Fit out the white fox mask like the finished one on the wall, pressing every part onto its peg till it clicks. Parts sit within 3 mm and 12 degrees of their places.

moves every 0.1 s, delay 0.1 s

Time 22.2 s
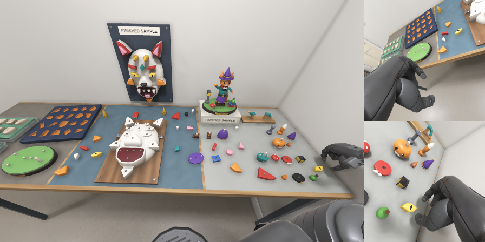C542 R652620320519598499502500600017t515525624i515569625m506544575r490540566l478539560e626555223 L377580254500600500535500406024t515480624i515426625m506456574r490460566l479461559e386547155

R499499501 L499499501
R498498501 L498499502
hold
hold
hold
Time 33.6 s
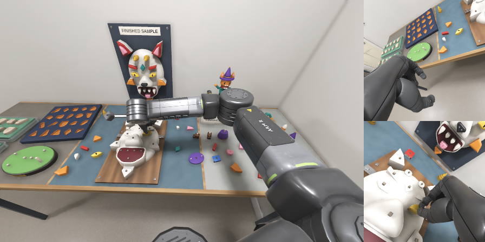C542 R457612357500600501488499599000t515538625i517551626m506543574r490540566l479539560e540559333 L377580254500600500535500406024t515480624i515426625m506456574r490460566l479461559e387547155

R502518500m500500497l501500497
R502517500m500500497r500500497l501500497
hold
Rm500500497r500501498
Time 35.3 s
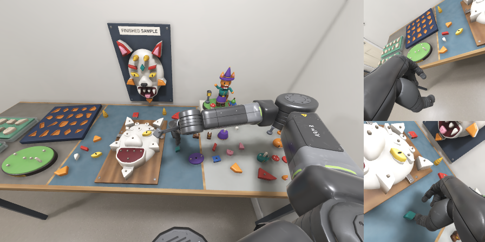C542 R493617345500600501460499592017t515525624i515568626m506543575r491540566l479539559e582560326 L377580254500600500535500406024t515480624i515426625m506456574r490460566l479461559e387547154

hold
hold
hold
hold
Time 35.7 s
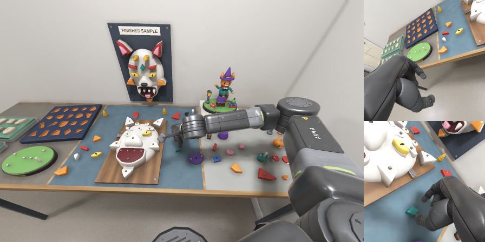C542 R494620345500600501459500591017t515525624i515568626m506543575r490540566l479539559e584562325 L377580254500600500535500406024t515480624i515426625m506456574r490460566l479461559e387547154

hold
R501500501
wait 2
R502511501500498500500
R502521502500496500500
R502525501
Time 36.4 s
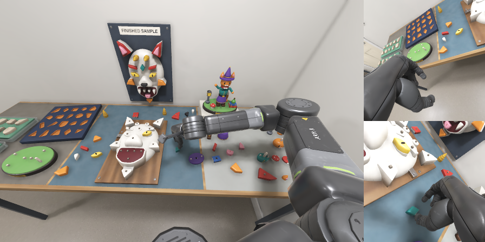C542 R495623345500600501458500591017t515525624i515568626m506543575r490540566l479539559e584562325 L377580254500600500535500406024t515480624i515426625m506456574r490460566l479461559e387547154

R501521501e499507499
R500516501
R500512501
R500507501
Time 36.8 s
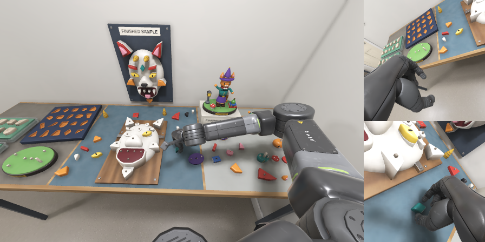C542 R495631345500600501456500590017t515525624i515568626m506543575r490540566l479539559e584566325 L377580254500600500535500406024t515480624i515426625m506456574r490460566l479461559e387547154

hold
hold
Rt500503500i500496500
Rt500505500i500494500
Rt500505500i500494500
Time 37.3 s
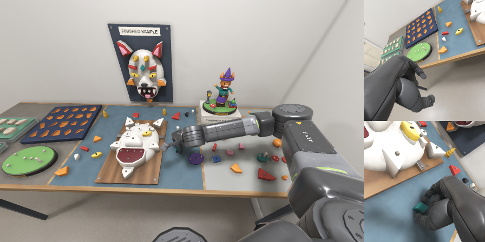C542 R495632345500600501456500590016t515525624i515568626m506543575r490540566l479539559e583567325 L377580254500600500535500406024t515480624i515426625m506456574r490460566l479461559e387547154

Rt500505500i501494500
Rt500505500
R501500500t500503499i501496499m500500499
Rt501507498i501492497m500500497r500500498l500500499
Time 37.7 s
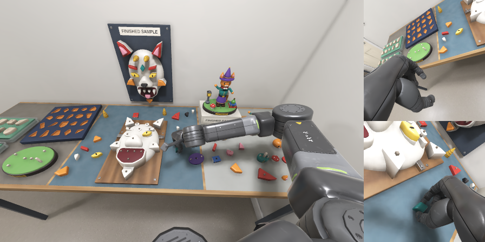C542 R495632345500600501456500590009t515529625i516563626m506543575r490540566l479539559e583567325 L377580254500600500535500406024t515480624i515426625m506456574r490460566l479461559e387547154

Rt501510497i501489496r500500497l501500497
Rm500500497
Rt501511497m500500497r500500497
Rm500500497r500500497l500500498
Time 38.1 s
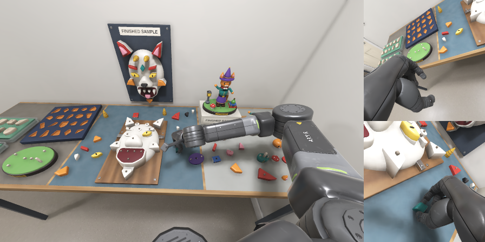C542 R495632345500600501456500590008t515530624i515561625m506544571r491540563l479539557e583567325 L377580254500600500535500406024t515480624i515426625m506456574r490460566l479461559e387547154

Ri502490497m500500497l500500498
Rm500500497r499500497l500500498
Rm500500497l500501498
R501493501m500500497r500501497l500501498
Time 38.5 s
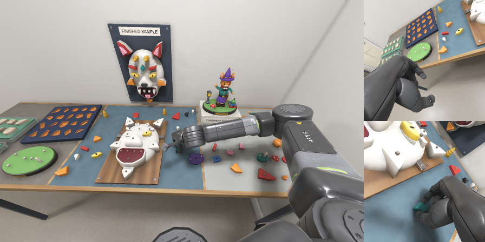C542 R495632345500600501456500590008t515530624i516561625m507544568r490540560l479539554e583567325 L377580254500600500535500406024t515480624i515426625m506456574r490460566l479461559e387547154

R501482501
R498470502500498500500m500500497r500501498l500501498
R492463504500495500500
R480464509499491500500
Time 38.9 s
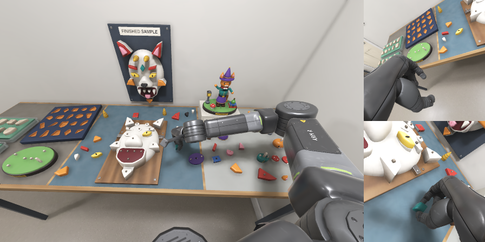C542 R494625345500600501455499589008t515530624i516561625m507544564r490541557l478541552e584564325 L377580254500600500535500406024t515480624i515426625m506456574r490460566l479461559e387547154

R464471516499488500500m500501499r500501499l500501499e476483512
R451478522500485500500e463486515
R444481525500483500500e455488515
R443485525500483500500r499502499e452492513
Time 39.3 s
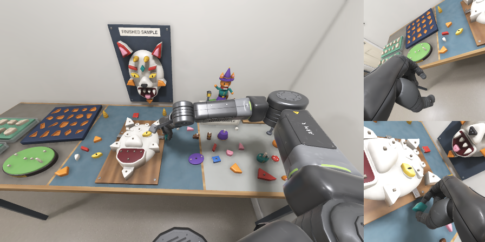C542 R479614352500600500440500580008t515530624i516561625m507545563r490542556l478542551e575558329 L377581254500600500535500406024t515480624i515426625m506456574r490460566l479461559e387547154

R444485525500484501500e452493510
R447486523500485501500
R453486521501487501500
R460490518501490501500
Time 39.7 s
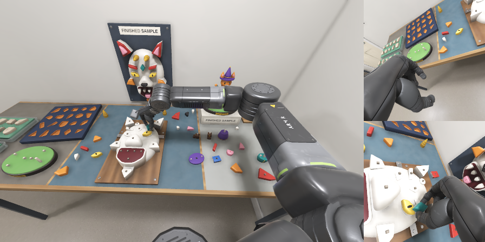C542 R457607361501600500424501565008t515530624i516561625m507545563r490543555l478542551e557554333 L377580254500600500535500406024t515480624i515426625m506456574r490460566l479461559e388547154

R467492515501494501500
R477494511
R489496505
R498498502500500500500
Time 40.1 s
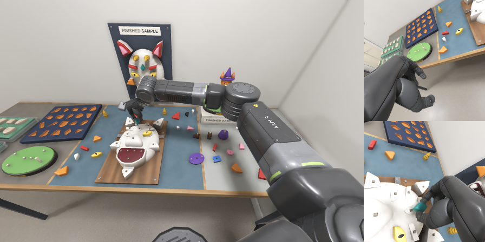C542 R445605366500600500419500559008t515530624i516561625m507545563r490543555l478542551e543554333 L377580254500600500535500406024t515480624i515426625m506456574r490460566l479461559e388547154

hold
hold
Rt502510497i501490497
hold
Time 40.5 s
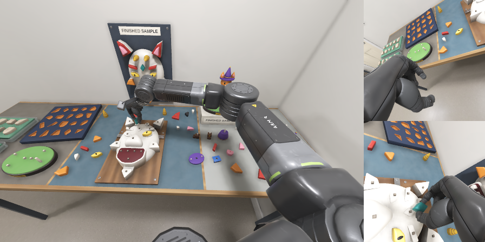C542 R445604366500600500419500559008t515530624i516561625m507545563r490543555l478542551e541554333 L377580254500600500535500406024t515480624i515426625m506456574r490460566l479461559e387547154

hold
R502500499
hold
hold
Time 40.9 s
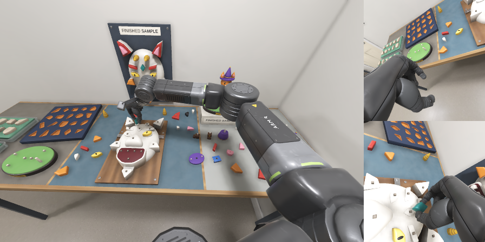C542 R445604366500600500419500559008t516530624i516561625m507545563r490543555l478542551e542554333 L377580254500600500535500406024t515480624i515426625m506456574r490460566l479461559e388547154

hold
R501509500501498500500
R501518500501496501500
R502522500501496501500
R502517501
